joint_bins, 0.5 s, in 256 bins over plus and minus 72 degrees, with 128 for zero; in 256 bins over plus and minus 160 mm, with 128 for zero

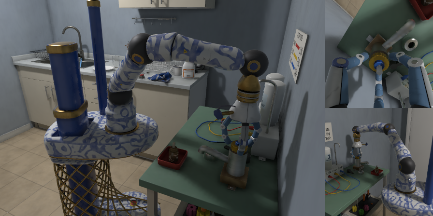R joints 65 45 52 68 -34 82 -97, 494 -338 132, 0 0 -100, 20 98 0, 55, tips 0 -36 147, 31 18 146, -31 18 146. Torso joints 481. Base. Camera 259 -934 501, -1 92 -39, 100 1 1

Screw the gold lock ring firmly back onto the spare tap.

132 133 140 128 118 132 71 73 128 134 128 123 124 128 133 125 128 129 128 128 128
